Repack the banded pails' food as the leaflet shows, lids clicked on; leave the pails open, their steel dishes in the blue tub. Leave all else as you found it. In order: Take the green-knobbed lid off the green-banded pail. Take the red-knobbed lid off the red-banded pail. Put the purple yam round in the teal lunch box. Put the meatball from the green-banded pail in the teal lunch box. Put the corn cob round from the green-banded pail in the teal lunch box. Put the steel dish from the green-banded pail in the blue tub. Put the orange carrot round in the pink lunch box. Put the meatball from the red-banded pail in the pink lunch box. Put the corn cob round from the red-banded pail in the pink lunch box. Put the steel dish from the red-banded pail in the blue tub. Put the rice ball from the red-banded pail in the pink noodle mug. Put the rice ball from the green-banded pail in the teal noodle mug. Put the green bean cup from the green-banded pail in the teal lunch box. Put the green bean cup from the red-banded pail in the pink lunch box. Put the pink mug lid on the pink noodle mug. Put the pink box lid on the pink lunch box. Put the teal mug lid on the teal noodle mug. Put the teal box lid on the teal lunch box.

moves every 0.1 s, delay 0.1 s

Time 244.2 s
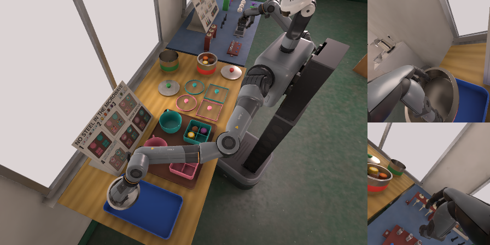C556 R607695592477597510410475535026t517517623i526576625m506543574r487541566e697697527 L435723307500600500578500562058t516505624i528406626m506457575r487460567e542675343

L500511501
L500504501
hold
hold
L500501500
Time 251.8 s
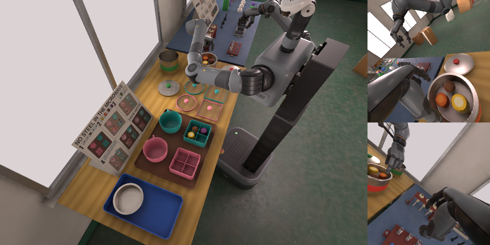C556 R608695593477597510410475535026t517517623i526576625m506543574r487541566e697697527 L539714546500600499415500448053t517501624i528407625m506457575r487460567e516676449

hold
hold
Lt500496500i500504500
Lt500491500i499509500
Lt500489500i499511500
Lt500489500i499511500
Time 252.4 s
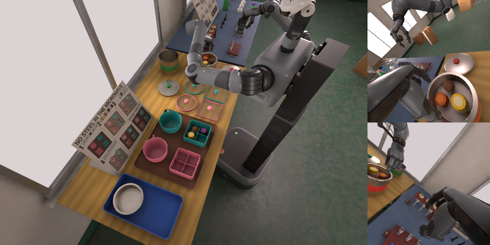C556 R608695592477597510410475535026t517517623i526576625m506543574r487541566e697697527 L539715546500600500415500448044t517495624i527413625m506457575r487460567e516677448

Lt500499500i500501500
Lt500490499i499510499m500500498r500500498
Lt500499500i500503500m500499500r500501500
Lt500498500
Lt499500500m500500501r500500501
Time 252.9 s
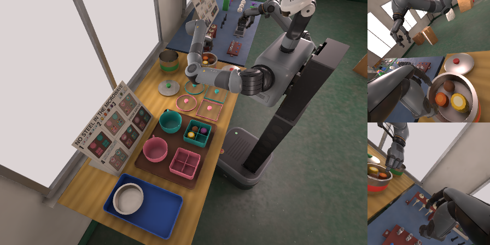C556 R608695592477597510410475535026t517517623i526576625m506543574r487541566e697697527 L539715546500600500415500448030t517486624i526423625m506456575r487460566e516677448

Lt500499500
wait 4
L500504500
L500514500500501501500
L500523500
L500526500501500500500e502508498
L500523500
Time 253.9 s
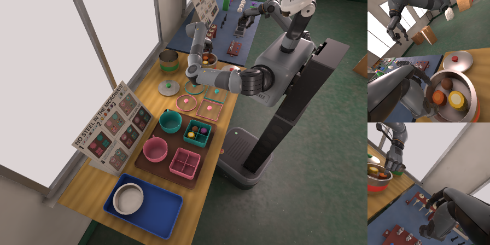C556 R608695592477597510410475535026t517517623i526576625m506543574r487541566e697697527 L539721546499600500414499448029t517485624i526423625m506456575r487460567e517679448

L499518500
L500512500
hold
hold
L500500500
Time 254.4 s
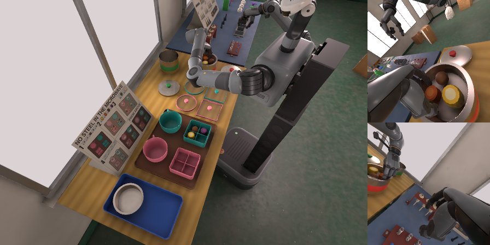C556 R608695592477597510410475535026t517517623i526576625m506543574r487541566e697697527 L539729546500600501415500448029t517485624i526423625m506456575r487460567e518682448

hold
Lt500495500i500505500
hold
Lt500495500i500506500
Lt500496500i500506500
Lt500496500i500506500
Lt500499499i500503499
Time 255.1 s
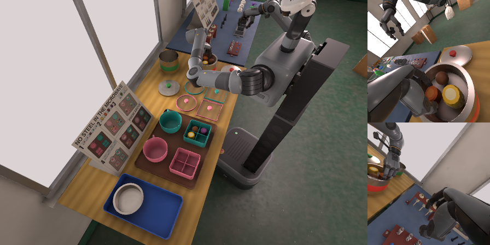C556 R608695592477597510410475535026t517517623i526576625m506543574r487541566e697697527 L539729546500600501415500448022t517481624i526428625m506456575r487460567e518682448

Lt501494499i500506498m500500499r500500499
Lt501489498i499510497m500500497r500500497
Lt501487498i499511497
Lm500500497r500500497
Li499512497m500500497r500500497
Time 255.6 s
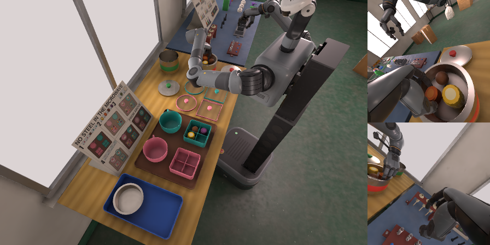C556 R608695592477597510410475535026t517517623i526576625m506543574r487541566e697697527 L539729546500600501415500448019t516479623i526431625m506456573r487460564e518682448

Lm500500497r500500497
Lt503488498m500500497r500500497
L500495500
L500483500m500500497r500499497
L500470498
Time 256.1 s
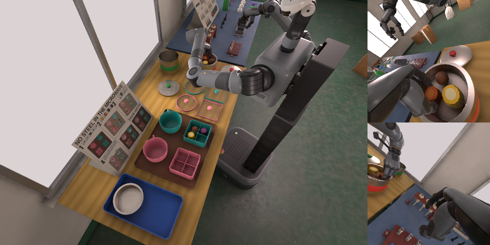C556 R608695592477597510410475535026t517517623i526576625m506543574r487541566e697697527 L539729546500600501415500448019t516479623i526431625m506456569r487460560e518682448

L499458496500499500500
L496454489500497500500m500500497r500499498
L490459476500494500500
L485470463499491500500e478493462
L481484454499488499500
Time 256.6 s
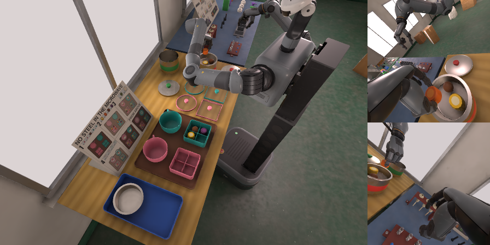C556 R608695593477597510410475535026t517517623i526576625m506543574r487541566e697697527 L537708541499600501417500444019t516479623i526431625m506456564r487458557e512675442

L479494450500487499500
L479500449500487499500
L479501449499487499500
L479501449499487500500
L479501449499487500500
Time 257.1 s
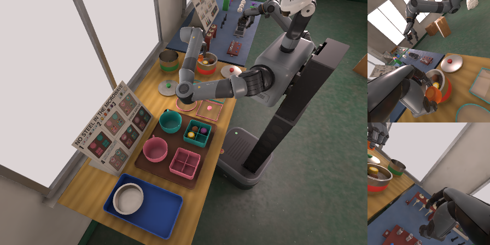C556 R608695592477597510410475535026t517517623i526576625m506543574r487541566e697697527 L526703514499600501433500426019t516479623i526431625m506456564r487458556e504677412

L479501449499487499500
L479501449499487499500e511482439
L478501449500487499500
L479500449500487500500
L479500449499487500500
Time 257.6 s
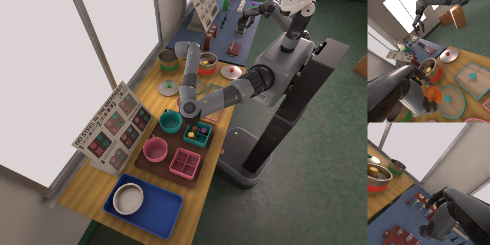C556 R608695592477597510410475535026t517517623i526576625m506543574r487541566e697697527 L514703486499600501454501411019t516479623i526431625m506456564r487458556e509669378

L481500454499488500500
L486500466499491500500e525450471
L490500476499494500500
L492500481499495500500
L493501481500495499500
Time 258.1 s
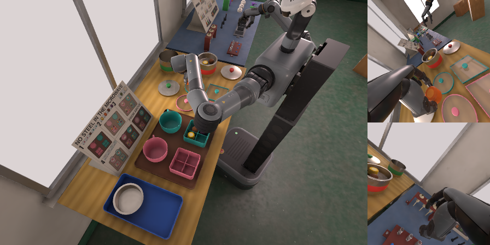C556 R608695592477597510410475535026t517517623i526576625m506543574r487541566e697697527 L506703464499600500472500404019t516479623i526431625m506456564r487458556e523645357

L490501476500494499500
L484500463500491500500
L480500452499488500500
L479500447499486500500e537535476
L479500448499486500500e537526480
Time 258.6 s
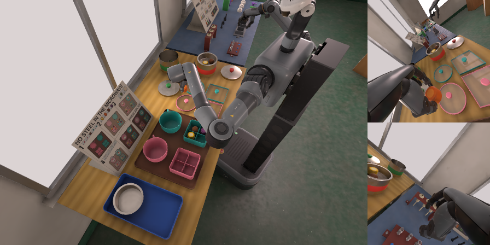C556 R608695592477597510410475535026t517517623i526576625m506543574r487541566e697697527 L499703447500600501487501401019t516479623i526431625m506456564r487458556e536661345

L479501449499487500500e533520485
L479501449499487500500e530516489
L479501449499487500500e527512491
L479501449499487500500
L480501449499487499500
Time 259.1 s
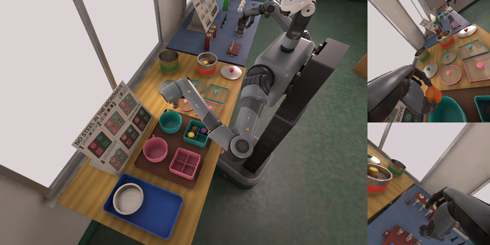C556 R608695592477597510410475535026t517517623i526576625m506543574r487541566e697697527 L488703418499600501513501401019t516479623i526431625m506456564r487458556e554672337

L480500450499487500500
L479500450499487500500
L480501451500487500500e510500498
L481501455500488500500
L484500461499490500500
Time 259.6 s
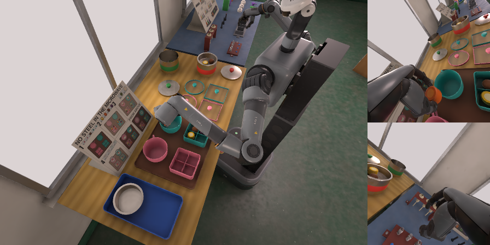C556 R608695592477597510410475535026t517517623i526576625m506543574r487541566e697697527 L477703390499600500537500407019t516479623i526431625m506456564r487458556e563675335

L488500470499492500500
L491500478499494500500
L495500487500496500500
L498499495
L499500499
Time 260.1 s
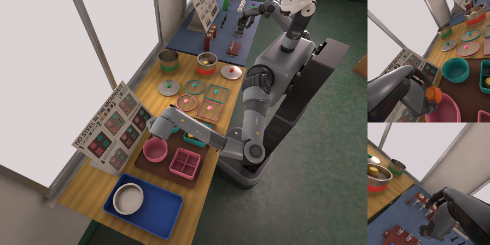C556 R608695592477597510410475535026t517517623i526576625m506543574r487541566e697697527 L471704375500600500550500413019t516479623i526431625m506456564r487458556e564676335

hold
L500500500t504487498m500499500r500499500
hold
B500500502
B497500512
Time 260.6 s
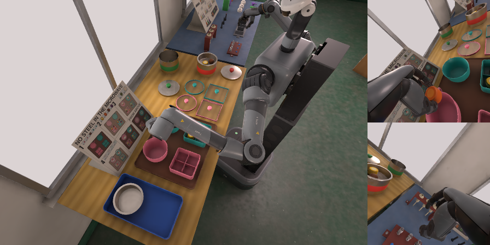C556 R608695592477597510410475535026t517517623i526576625m506543574r487541566e697697527 L470704375500600500550500413020t517479624i526431625m506456564r486457556e564676335

B494500528
R500499499 L501499498 B491500546
R499499498 B488499559
L501500498t501488498 B486499566
B486499567
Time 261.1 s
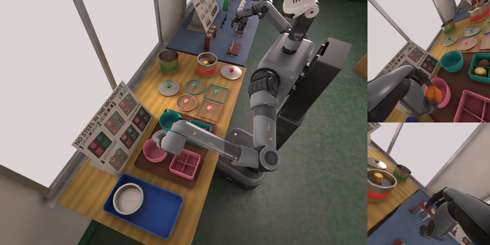C556 R591695587476597507406475524026t517517623i526576625m506543574r487541566e689697533 L482703354500600500560500420020t518479624i526431625m506455564r486457556e580675326

L501499500 B487499563
B488499555
B491500542
L499500501 B494500526
R500500501 L498500502 B497500508
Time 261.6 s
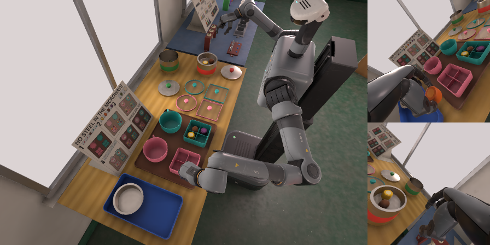C556 R565695571475597501403475503026t517517623i526576625m506543574r487541566e671697540 L509703320499600500576500435020t517479624i526431625m506455564r486457556e611676315

R501501502 L498500503 B494500489
B487500470
R503499501 L501499501 B479501453
R505498500 L503498500 B473501442
B469502438
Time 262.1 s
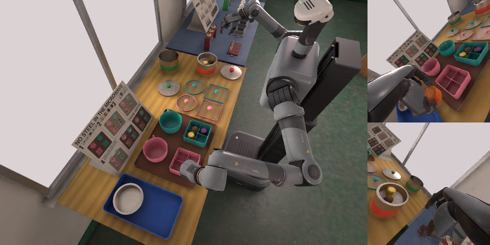C556 R578696574475597503403475508026t517517623i526576625m506543574r487541566e683697536 L507704326500600500572500431020t517479624i526431625m506455564r486457556e609676314

L500500500 B469502439
B472501444
B478501456
L499500499 B485501470
B493500487
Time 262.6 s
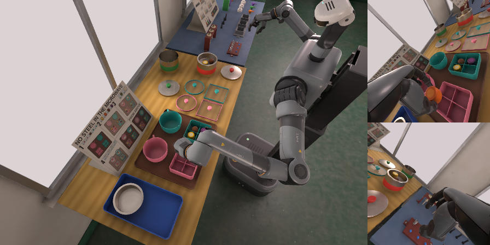C556 R626695575476597508408474529026t517517623i526576625m506543574r487541566e719697515 L502703350499600500555500417020t517479624i526431625m506455564r486457556e598676316

R497501501 L499501499
hold
hold
R501499499
hold
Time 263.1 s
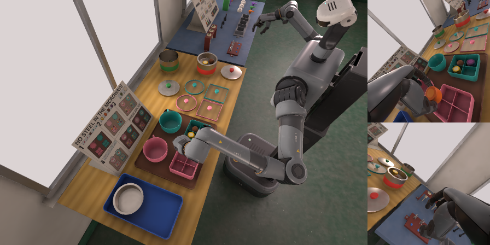C556 R630695575476597509408475531026t517517623i526576625m506543574r487541566e722697513 L502704352500600500554500416020t517479624i526431625m506455564r486457556e597676316

hold
hold
L502509502500500497500 B500500500
L506519503500500494500
L508528504499500492500
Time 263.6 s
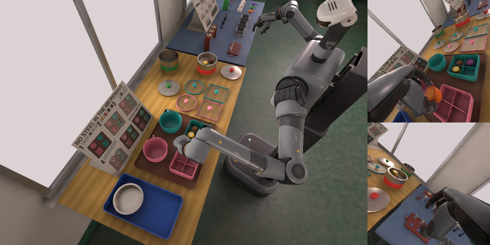C556 R630695575476597509408475531026t517517623i526576625m506543574r487541566e722697513 L502705352501600500554499416020t517479624i526431625m506455564r486457556e597676316

L509533505499500491500
L509532506499500490500
L509530505500500491500
L507524504500501493500e496498500
L505518503500501495500
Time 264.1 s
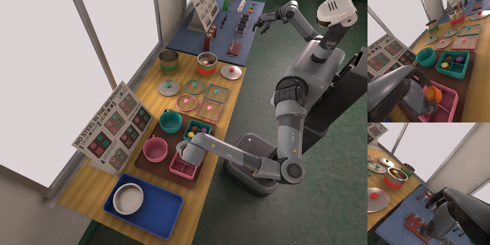C556 R630695575476597509408475531026t517517623i526576625m506543574r487541566e722697513 L507720354517599499553490416020t517479624i526431625m506455564r486457556e596677317

L504512502500500496500
L502506501
hold
L500500500
hold
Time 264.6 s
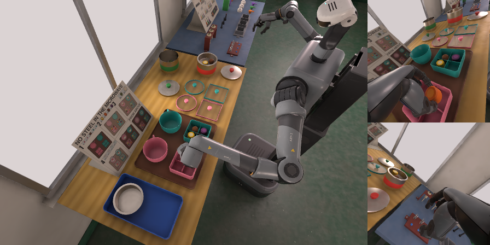C556 R630695575476597509408475531026t517517623i526576625m506543574r487541566e722697513 L510728355524597499551486415020t517479624i526431625m506455564r486457556e595676317

hold
L502509502499501500500
L503518503
L502521502500501500500
L501521501500501500500
L501520500
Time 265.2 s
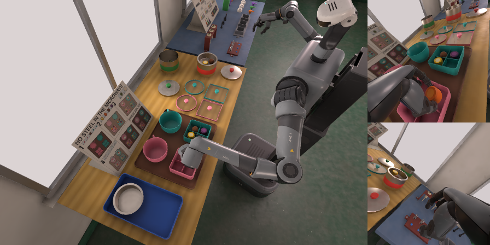C556 R630695575476597509408475531026t517517623i526576625m506543574r487541566e722697513 L511734356524597498550485415020t517479624i526431625m506455564r486457556e595678317

L501518500
L500514500
L500510500
L500505500
Li499511498
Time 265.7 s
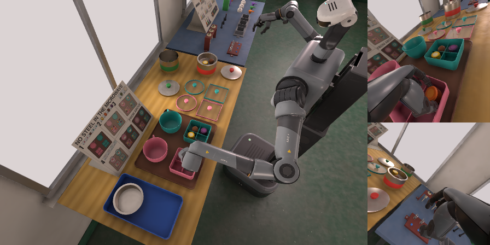C556 R630695575476597509408475531026t517517623i526576625m506543574r487541566e722697513 L511743356524597498550485415020t517479624i526431625m506455564r486457556e594681318

L500500500
hold
hold
Le502510504
Le504523509
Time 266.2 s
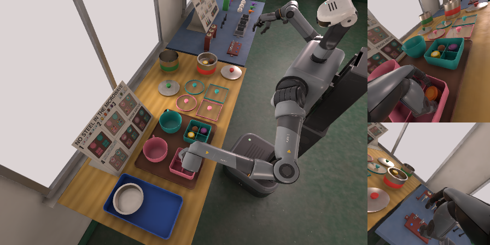C556 R630695575476597509408475531026t517517623i526576625m506543574r487541566e722697513 L511743356524597498550485415020t517479624i526431625m506455564r486457556e594681318

Le504529513
Lt502490498i499510498e503529515
Lt501496499i500504499e501519511
Lt500501500i500499500
Lt500501500i500499500
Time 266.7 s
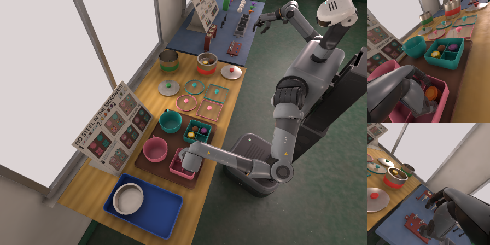C556 R630695575476597509408475531026t517517623i526576625m506543574r487541566e722697513 L511743356524597498550486415020t517479624i526430625m506455564r486457556e596694324

L501500500t500502500i500498500
Lt500502500
L500500500t500502500i500499500
hold
hold
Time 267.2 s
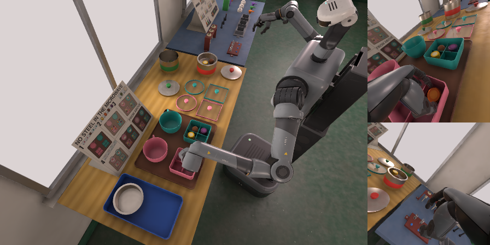C556 R630695575476597509408475531026t517517623i526576625m506543574r487541566e722697513 L511743356524597498550486415023t517481623i526428625m506455564r486457556e596694325

L500499500
L500498500
L500490500i500499500m500500501
L500478500t500499500m500501505r500501504
L501465501t500498500m500500506r500501505
L501455504m500500506r500501505
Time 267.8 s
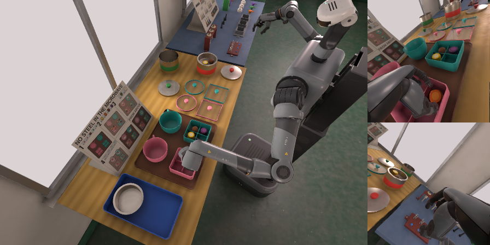C556 R630695575476597509408475531026t517517623i526576625m506543574r487541566e722697513 L511738356524597497550485415025t517482624i526427625m506456565r486457557e596693324

L503452512500501500500m500500506r500501505
L505453521501502500500r500501505
L507462533501502500500i500501499m500500503r500501504
L509474543501503500500
L510485550501503501500m500500501
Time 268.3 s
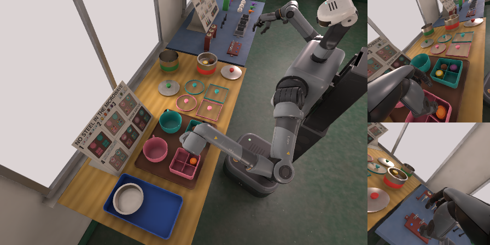C556 R630695575476597509408475531026t517517623i526576625m506543574r487541566e722697513 L513714366523597497548486414023t517480624i526427625m506456574r487459566e593688322

L511493552501503501500
L511498553501503501500
L511500553501503501500e485497503
L511500553502503502500e482495504
L511500553502503502500
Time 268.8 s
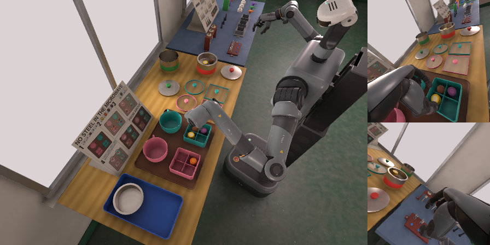C556 R630695575476597509408475531026t517517623i526576625m506543574r487541566e722697513 L519710394521598497543488411022t517480624i526428624m506456575r487459566e585687324

L512499554502503501500
L511499554502503501500
L511500553502503502500
L511500553502503502500
L511500554501503502500
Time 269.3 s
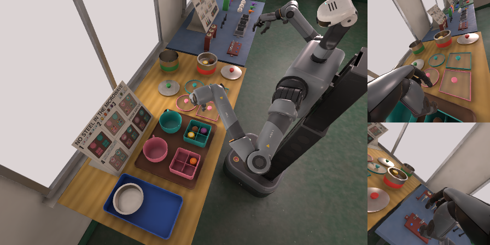C556 R630695575476597509408475531026t517517623i526576625m506543574r487541566e722697513 L525710424519598497538490408022t517480624i526428624m506456575r487459566e570683329

L511500554501503502500
L511499554502503501500
L511499553502503501500e472515540
L511500554502503502500e476523546
L511500555502503502500e479520549
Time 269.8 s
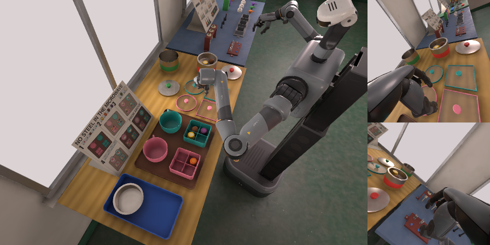C556 R630695575476597509408475531026t517517623i526576625m506543574r487541566e722697513 L531710453516599497533492406022t517480624i526428624m506456575r487459566e551682346

L512500554502504502500
L512500554502504501500
L512500554502503501500
L511500554502503502500
L511500554502503502500
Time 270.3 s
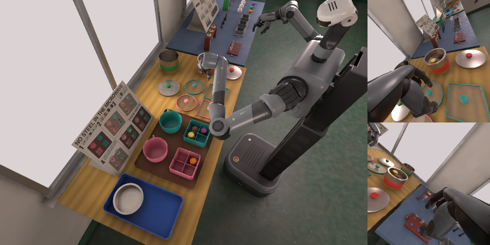C556 R630695575476597509408475531026t517517623i526576625m506543574r487541566e722697513 L537710483514599499527495404022t517480624i526428624m506456575r487459566e541689374

L512500554502503502500
L512500554501503502500
L512500554501503502500
L512500554502503502500
L512500554502503502500
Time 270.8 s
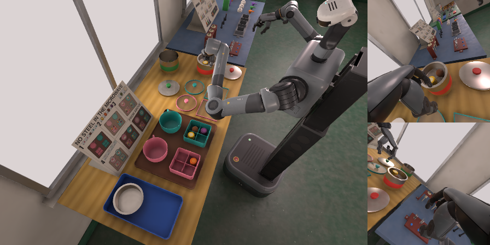C556 R630695575476597509408475531026t517517623i526576625m506543574r487541566e722697513 L543710512511599499521497402022t517480624i526428624m506456575r487459566e540688403

L511502550502503502500
L509505543501503501500
L506510530501502501500
L503517517
L501515507
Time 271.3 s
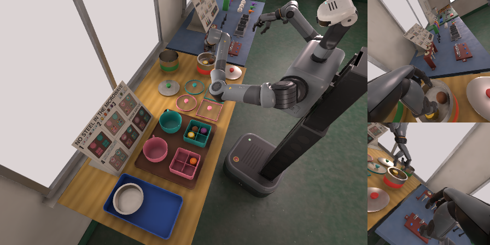C556 R630695575476597509408475531026t517517623i526576625m506543574r487541566e722697513 L548712535509600500516498401022t517480624i526428624m506456575r487459566e547684425

L500509501
L500504500
hold
hold
hold
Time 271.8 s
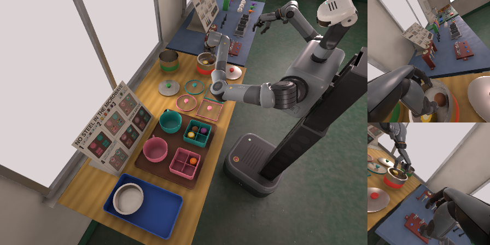C556 R630695575476597509408475531026t517517623i526576625m506543574r487541566e722697513 L548717538509600500516499401022t517480624i526428624m506456575r487459566e548685426

L501509500501500500500t500504500i500496500
L502519499
L501523499501501500500
L500521500
L500517500500500500500
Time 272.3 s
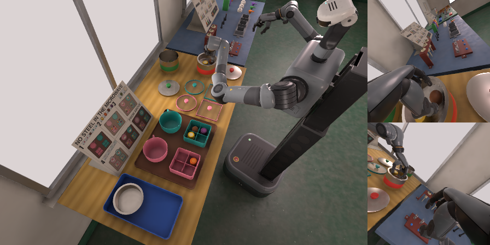C556 R630695575476597509408475531026t517517623i526576625m506543574r487541566e722697513 L549724538509600502515500401027t517484624i526424625m506456575r487459566e549689424

L500511500
L500506500
hold
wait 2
Lt500494500i500504500
hold
